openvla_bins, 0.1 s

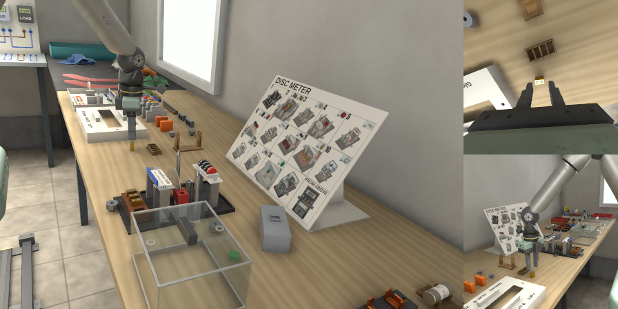R -305 -64 1018, -10 92 38, 25 39 -89, 32. Base. Camera 414, 10 -92 -38

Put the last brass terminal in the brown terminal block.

128 128 128 127 129 128 74 128 128 128
